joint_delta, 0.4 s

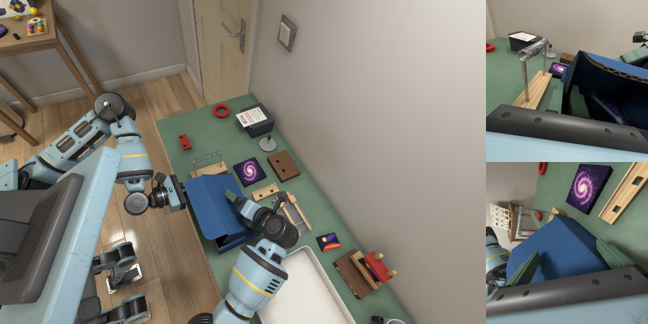R joints 127 16 -67 50 123 -83 -6, 666 -24 99, -14 78 -61, 60 -42 -68, 108. L joints 148 26 -110 132 -156 97 114, 569 84 92, 97 2 -23, 3 -100 3, 16. Torso joints 210. Base. Camera 507 -267 814, 27 45 -85, 90 -43 6

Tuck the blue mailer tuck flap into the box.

R501499500500500499500500 L517505512564526552520500 B500500500
